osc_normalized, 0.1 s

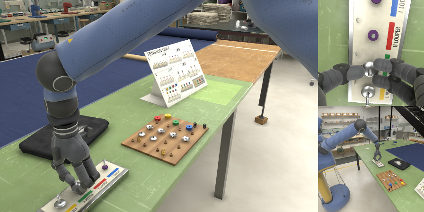R 778 -437 898, 0 0 -100, -99 17 0, 12, tips 0 -22 159, 15 13 161, -15 13 160. Base. Camera 358 16 1422, 31 -85 -43, -94 -35 0

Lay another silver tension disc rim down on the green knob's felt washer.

[0.005, 0.002, -0.017, 0.000, 0.000, 0.000, 1.00, 0.000, 0.000, 0.000, 0.000, 0.000, 0.000, 0.000, 0.000, 0.000, 0.000, 0.000, 0.000]
